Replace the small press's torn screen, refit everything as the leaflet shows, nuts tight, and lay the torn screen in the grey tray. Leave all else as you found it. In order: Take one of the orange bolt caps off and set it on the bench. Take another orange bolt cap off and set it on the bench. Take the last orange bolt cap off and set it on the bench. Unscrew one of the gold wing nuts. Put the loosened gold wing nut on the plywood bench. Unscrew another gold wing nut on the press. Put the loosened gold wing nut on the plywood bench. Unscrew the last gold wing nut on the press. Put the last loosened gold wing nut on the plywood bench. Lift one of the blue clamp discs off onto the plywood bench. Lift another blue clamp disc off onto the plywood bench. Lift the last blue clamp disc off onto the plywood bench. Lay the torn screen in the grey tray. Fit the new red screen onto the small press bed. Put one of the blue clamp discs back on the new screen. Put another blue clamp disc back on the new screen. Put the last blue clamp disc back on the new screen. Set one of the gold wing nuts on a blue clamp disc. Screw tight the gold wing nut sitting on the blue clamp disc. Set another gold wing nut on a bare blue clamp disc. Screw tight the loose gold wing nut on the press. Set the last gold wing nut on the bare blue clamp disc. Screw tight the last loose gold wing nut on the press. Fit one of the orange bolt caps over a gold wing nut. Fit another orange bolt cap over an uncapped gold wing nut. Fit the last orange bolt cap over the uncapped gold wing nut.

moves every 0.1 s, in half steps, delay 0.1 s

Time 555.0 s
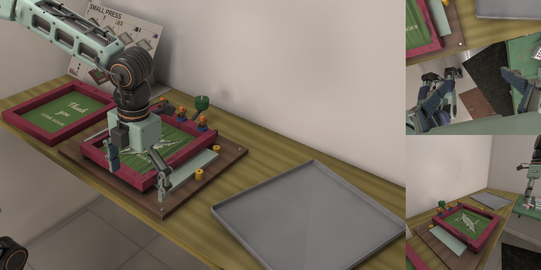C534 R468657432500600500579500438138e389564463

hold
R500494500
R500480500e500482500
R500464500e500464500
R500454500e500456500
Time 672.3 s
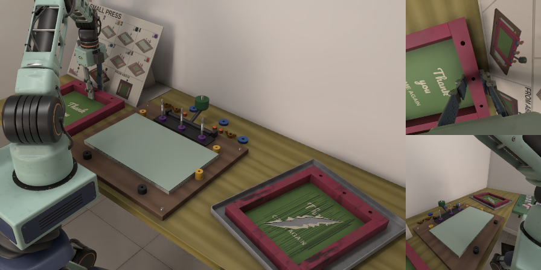C534 R403697609500600500559500581035e405585532

R500442500
R500416500
R501406496
R513402488
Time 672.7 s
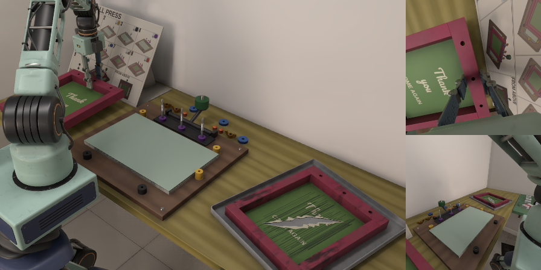C534 R403684609501600500559499581035e404580529

R528410474
R548436454
R567464437495502502500
R578486430
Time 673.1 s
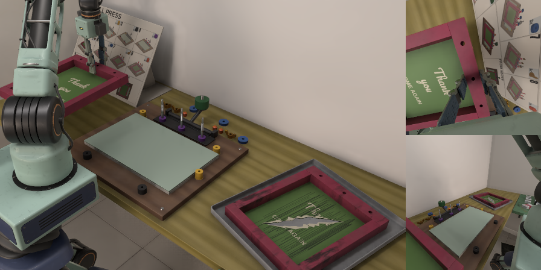C534 R411668602501600501559499581035e407569520

R583494428495502502500
R581498427
R579496426495502502500e524470462
R579496426
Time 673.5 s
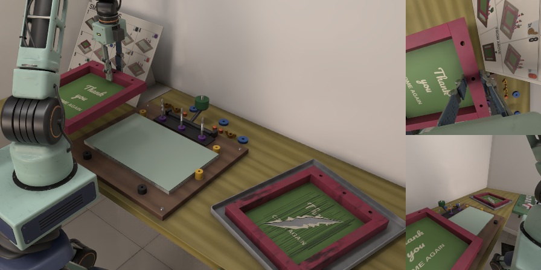C534 R429667586501600501560499580035e415559509

R579498426495504502500
R582498425
R582498425
R579496426
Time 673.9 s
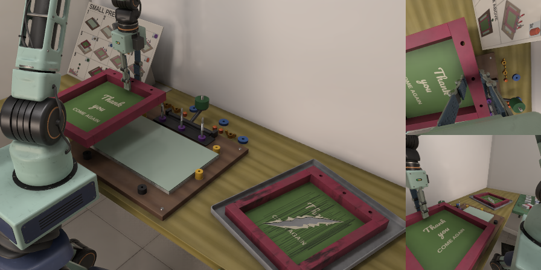C534 R446667571501600501561498579035e420553499

R579498428495502502500
R579498428495504502500
R582498425
R579496426
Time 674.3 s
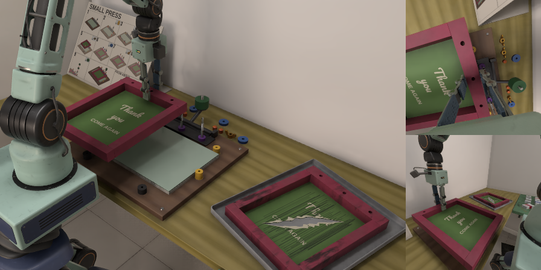C534 R467667553501600501562499579035e426549490

R572496435495502502500
R554498451
R535498468
R516498485
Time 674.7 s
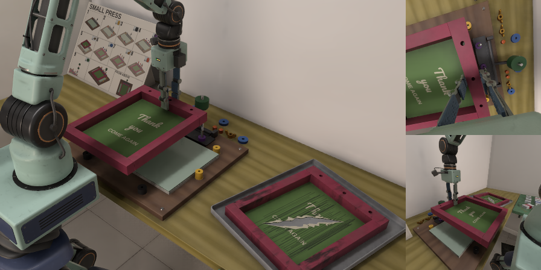C534 R478667543500600500562500578035e430549487

hold
hold
hold
R498496499496500505500
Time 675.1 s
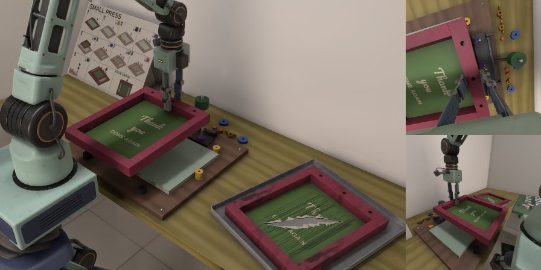C534 R479667542501600500563500578035e430549486

hold
hold
R499498497495500502500
hold
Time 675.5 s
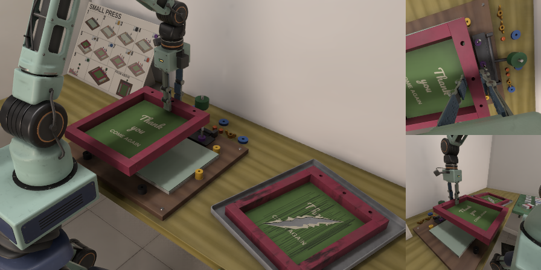C534 R479667542500600500563500578035e431549487

R500498500
R501498503
R512498515
R522500527496500505500
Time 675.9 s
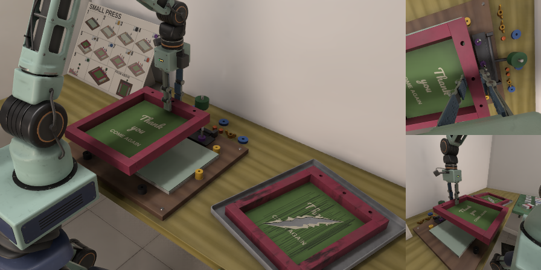C534 R480667542500600499563501578035e431549487

R530502536e519524536
R530504536497500503500
R517506523
R508512507
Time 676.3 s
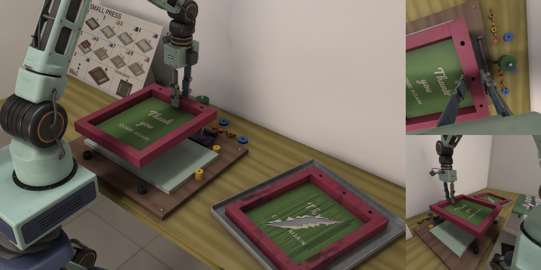C534 R486668550498600498562503578035e435554494

R501514498
R499514497
hold
hold
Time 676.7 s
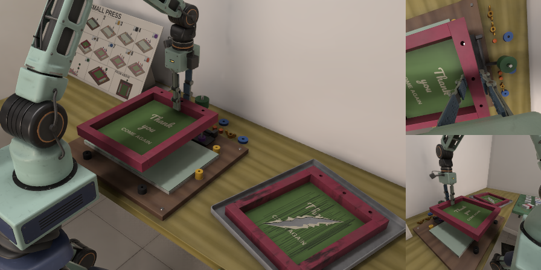C534 R486672550499600498563502578035e436555496

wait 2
R498498499
hold
R498504499
R500516500
R501524498
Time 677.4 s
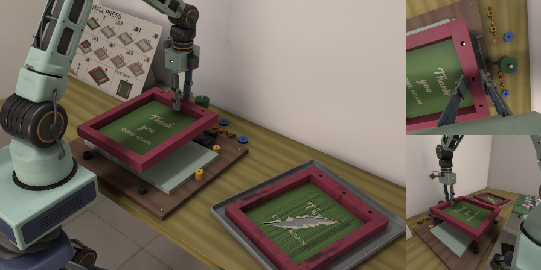C534 R486672550499600498563502578035e436555496

R501526498
R498520499
hold
hold
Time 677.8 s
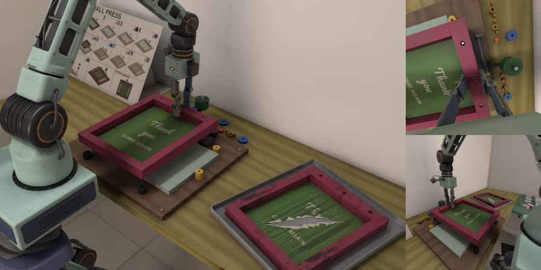C534 R486678550499600498563502578035e438557498

hold
hold
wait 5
R501498498
hold
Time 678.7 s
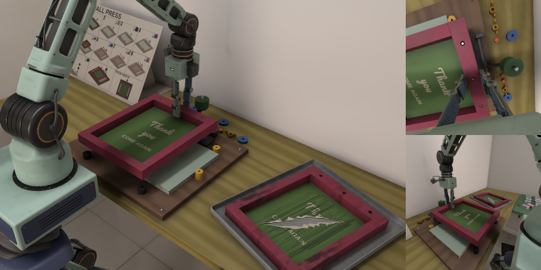C534 R486678550499600498563502578035e438557498

hold
R499496497
hold
hold
R498500499
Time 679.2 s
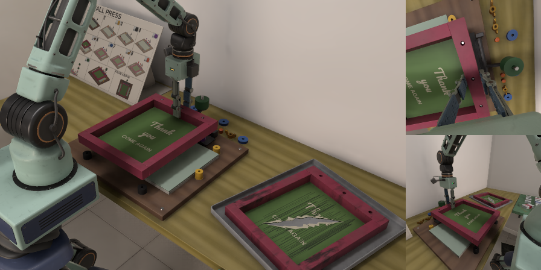C534 R486678549499600498563502578035e438557498

R498504499
R498514499
R498520499
R500522500
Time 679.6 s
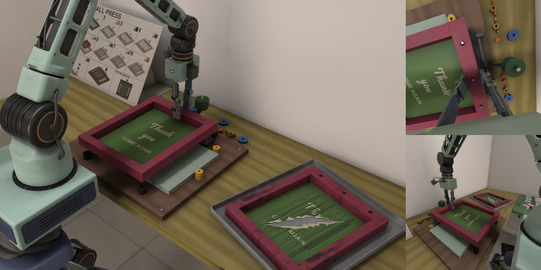C534 R486680550499600498563502578035e438558499

R500518500
R499510497
R499502497
hold
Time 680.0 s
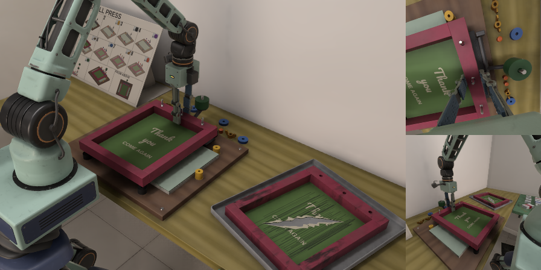C534 R486684549499600498563502578035e440559500

hold
R500510500
R498524499
R498524499
R498512499
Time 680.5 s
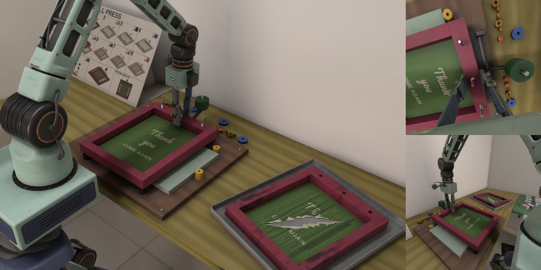C534 R486688550499600498563502578035e441561502

hold
R501502498
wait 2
R500504500500500500515
hold
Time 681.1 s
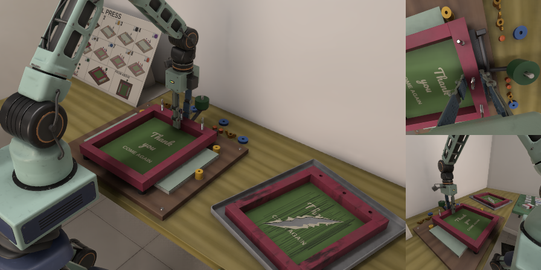C534 R486688550499600498563502578035e441561502

hold
R500500500
hold
hold
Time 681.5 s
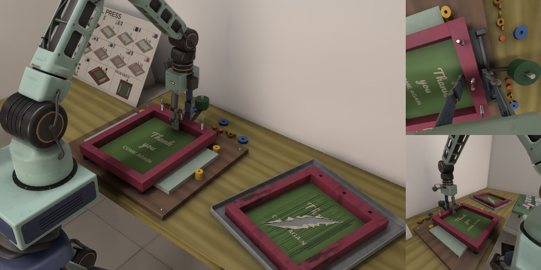C534 R486689549499600498563502578051e442561502

R500494500
R500482500
R500462500
R500438500
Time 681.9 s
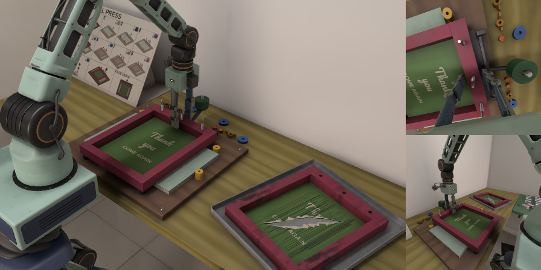C534 R486685549499600498563502578051e440560500

R500426500
R500432500
R502448511500500500497
R506464530
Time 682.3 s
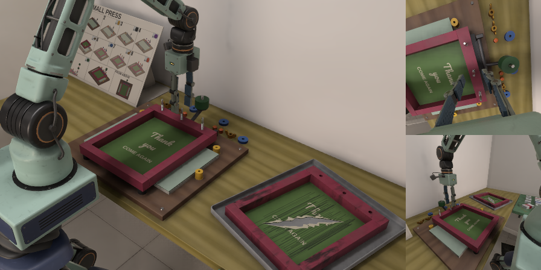C534 R486672550499600498563502578051e437556496

R513478558
R519490583500500500500e513538553
R523498597501500498500
R523500602
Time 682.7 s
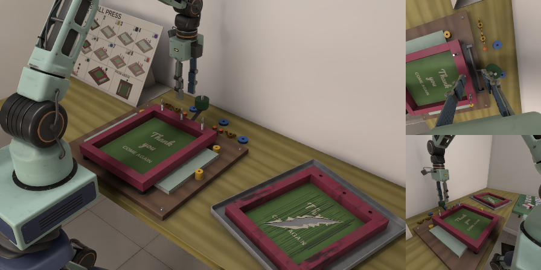C534 R489667564499600498563502578048e438559502

R524506600503500499500
R523514597503500497500
R518534585
R515560565
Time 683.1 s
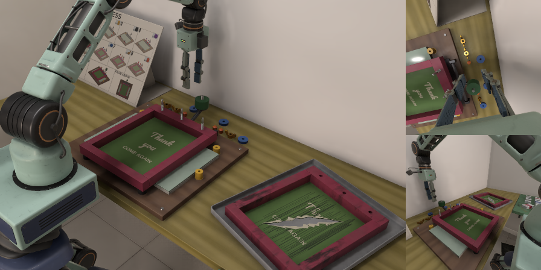C534 R494669585500600498563501578048e444574515

R512582538
R507592517
R502582505
R500558500
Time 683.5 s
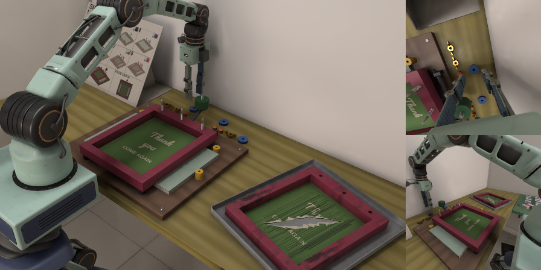C534 R496687592500600498563501578048e448589524

R501530498
hold
R500500500
hold
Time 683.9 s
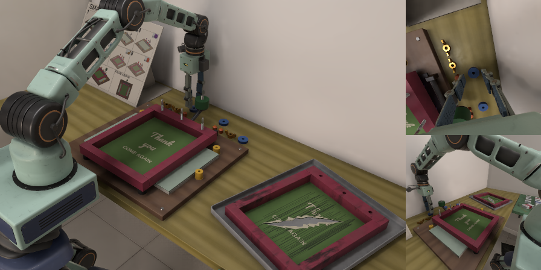C534 R496693592501600499563500578048e449591525

hold
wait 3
R500520500502502501500
R502538501
R502534501
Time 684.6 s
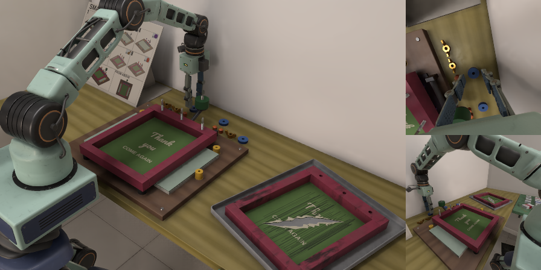C534 R496694592501600500563500578048e449592525

R499516502500500500476
hold
R500500500500498500500
hold
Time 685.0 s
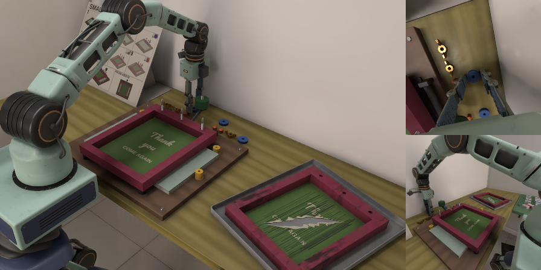C534 R496699592500600500563500577035e450594526

hold
hold
R500496500
R500478500
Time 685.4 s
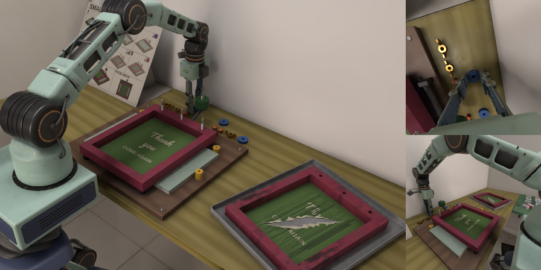C534 R496699592500600500563500578033e450594526

R500454500
R500424500
R499402497
R493394491e479452482
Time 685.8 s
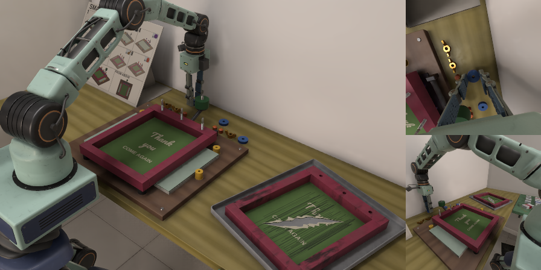C534 R496690592500600500563499578033e449589524

R481400481
R459428460
R441456439
R430480428
